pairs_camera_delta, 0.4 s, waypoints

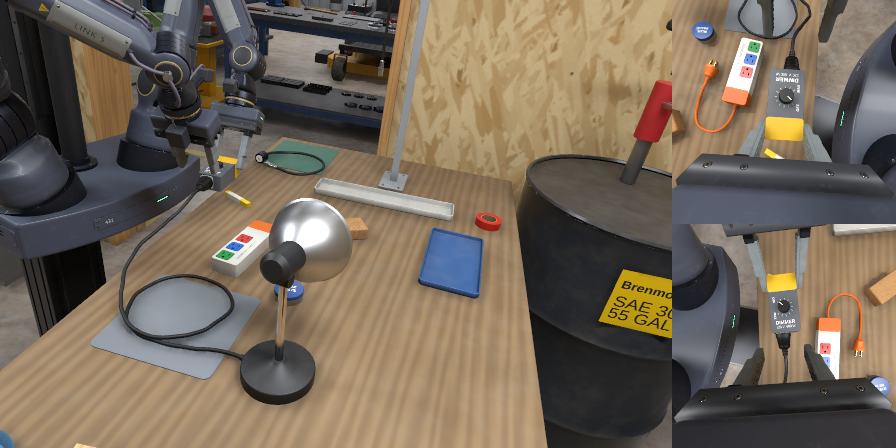R -267 -117 934, -1 63 78, 97 20 -15, 56. L -238 -137 1061, -20 98 0, -97 -20 15, 49. Base. Camera 551, 10 -87 -49

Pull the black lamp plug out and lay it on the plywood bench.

R: position x=-2 y=+37 z=+40 rotation rx=+0.1 ry=-0.4 rz=-0.2 | L: position x=+0 y=+0 z=+0 rotation rx=-0.3 ry=-0.1 rz=+0.0 grip=-10 | base forward=+0 left=+0 turn_left=+0.0
